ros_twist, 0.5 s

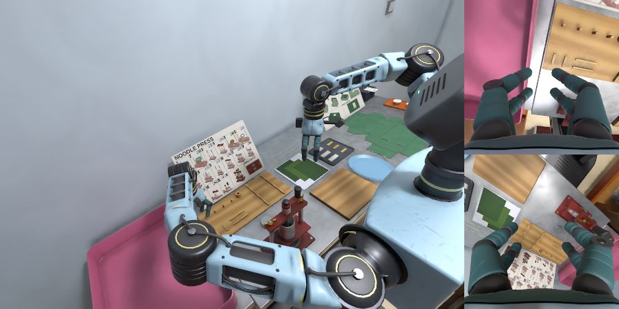R 399 -86 332, -1 3 -100, -56 83 3, 70, tips 19 -43 131, 19 42 131, -19 43 131, -19 -43 131. L 564 330 175, 0 0 -100, 18 -98 0, 28, tips 18 22 131, 19 -22 131, -19 -23 131, -19 23 131. Base. Camera 11 429 832, 70 -37 -61, -57 -80 -17

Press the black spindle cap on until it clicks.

right_twist: {linear: {x: 0.055, y: -0.259, z: -0.009}, angular: {x: 0.00, y: 0.00, z: 0.00}}
right_gripper: {position: 0.070}
right_thumb: {thumb_x: 0.000, thumb_y: 0.000, thumb_z: 0.000}
right_index: {index_x: 0.000, index_y: 0.000, index_z: 0.000}
right_middle: {middle_x: 0.000, middle_y: 0.000, middle_z: 0.000}
right_ring: {ring_x: 0.000, ring_y: 0.000, ring_z: 0.000}
left_twist: {linear: {x: 0.000, y: -0.001, z: 0.000}, angular: {x: 0.00, y: 0.00, z: 0.00}}
left_gripper: {position: 0.029}
left_thumb: {thumb_x: 0.000, thumb_y: 0.000, thumb_z: 0.000}
left_index: {index_x: 0.000, index_y: 0.000, index_z: 0.000}
left_middle: {middle_x: 0.000, middle_y: 0.000, middle_z: 0.000}
left_ring: {ring_x: 0.000, ring_y: 0.000, ring_z: 0.000}
cmd_vel: {linear: {x: 0.000, y: 0.000}, angular: {z: 0.000}}
